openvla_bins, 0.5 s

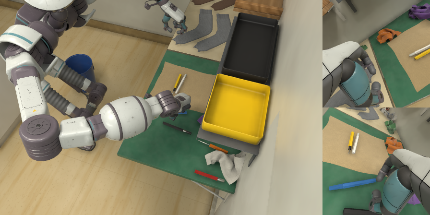R 85 27 1261, 2 56 83, 67 -62 40, 12, tips 24 36 133, 26 81 136, 9 54 93. L 71 -400 1434, 2 57 82, -94 -26 20, 11, tips 24 -36 133, 26 -80 135, 9 -54 93. Base. Camera 1918, -1 -56 -83

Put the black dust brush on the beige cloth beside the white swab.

124 158 117 127 102 89 29 128 127 128 127 129 128 128 128 128 128 128 128 128 128 128 23 128 128 128 128 128 128 128 128 128 128 128 128
